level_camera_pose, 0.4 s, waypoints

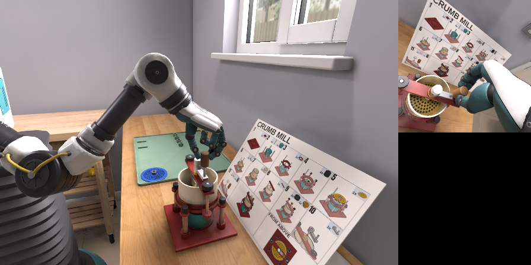R 15 236 469, 1 100 1, 99 -2 15, 15, tips 14 32 124, 24 62 126, 6 62 125, -10 43 56, -22 42 50. Base. Camera 490, 0 36 93, 100 -1 0
R504559367501600501599498515015t500500500i500500500m500500500r500500500l500500500 B500500500

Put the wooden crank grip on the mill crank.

R504561367501600501599499515000t501509497i499495498m500495498l501499500
